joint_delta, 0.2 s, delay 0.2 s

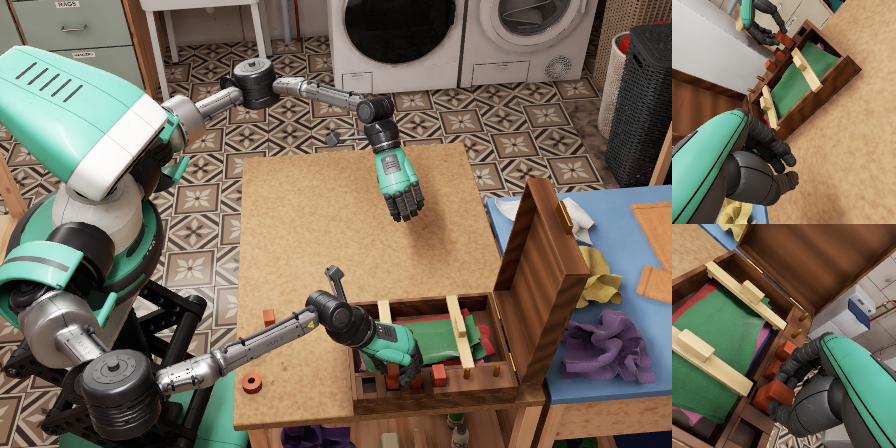R joints 121 43 -110 92 81 -51 37, 639 -144 104, 1 -1 -100, 96 30 1, 17, tips 16 32 124, 21 64 125, 4 64 126, -13 58 121, -28 60 109. L joints 103 58 -82 89 110 -61 -51, 608 213 142, 25 2 -97, -29 96 -6, 4, tips 15 -38 125, 21 -56 125, 4 -56 125, -12 -57 121, -27 -59 109. Torso joints 177. Base. Camera 716 -871 1171, -16 70 -70, 98 18 -4

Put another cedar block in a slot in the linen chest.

R493501499501494506501485t501516495i499491497m500494498r500500500 L500500500500500500500501t500500500i500500500m500500500r500500500l500500500 B500500500
